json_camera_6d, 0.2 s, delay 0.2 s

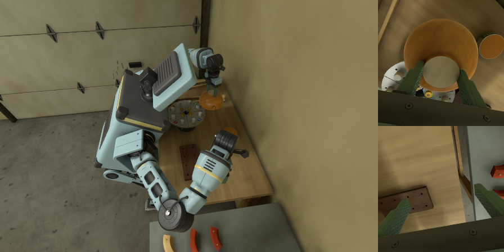R 139 193 827, 1 67 74, 14 74 -66, 110. L 144 -212 1157, 2 67 74, 51 63 -59, 57. Base. Camera 1769, 0 -67 -74
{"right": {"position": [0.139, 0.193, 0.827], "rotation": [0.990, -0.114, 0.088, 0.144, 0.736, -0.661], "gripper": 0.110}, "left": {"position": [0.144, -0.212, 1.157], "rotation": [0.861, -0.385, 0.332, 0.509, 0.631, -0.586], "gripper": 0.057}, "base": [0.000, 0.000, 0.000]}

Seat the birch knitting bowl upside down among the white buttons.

{"right": {"position": [0.139, 0.193, 0.827], "rotation": [0.990, -0.114, 0.088, 0.144, 0.736, -0.661], "gripper": 0.110}, "left": {"position": [0.052, -0.188, 1.136], "rotation": [0.861, -0.382, 0.337, 0.509, 0.632, -0.585], "gripper": 0.047}, "base": [0.000, 0.000, 0.000]}
